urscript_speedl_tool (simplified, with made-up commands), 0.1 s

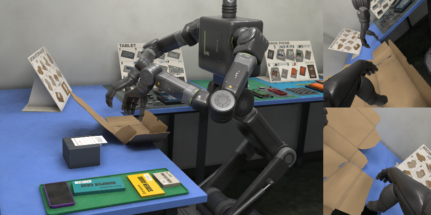R -178 559 1968, -8 100 -1, -94 -8 -34, 71, tips 15 6 124, 21 89 125, 4 94 125, -12 94 122, -27 96 106. L -86 529 1714, -13 99 -6, 46 1 -89, 76, tips 15 -1 124, 21 -93 125, 4 -92 125, -12 -93 122, -28 -94 108. Base. Camera 623, 1 28 96, 100 -4 0

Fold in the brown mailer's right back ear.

right: speedl(in_tool([0.067, -0.023, -0.034, -0.46, 0.47, -0.07]), a=5)
right: rq_move(97)
right: set_thumb([0.000, 0.040, -0.002])
right: set_index([0.000, 0.000, 0.000])
right: set_middle([0.000, 0.017, 0.000])
right: set_ring([0.000, -0.017, 0.000])
right: set_little([0.001, -0.035, 0.008])
left: speedl(in_tool([0.027, 0.013, 0.169, 0.00, 0.00, 0.00]), a=5)
left: rq_move(52)
left: set_thumb([0.000, 0.000, 0.000])
left: set_index([0.000, 0.000, 0.000])
left: set_middle([0.000, 0.000, 0.000])
left: set_ring([0.000, 0.000, 0.000])
left: set_little([0.000, 0.000, 0.000])
set_base([0.000, 0.000, 0.00])
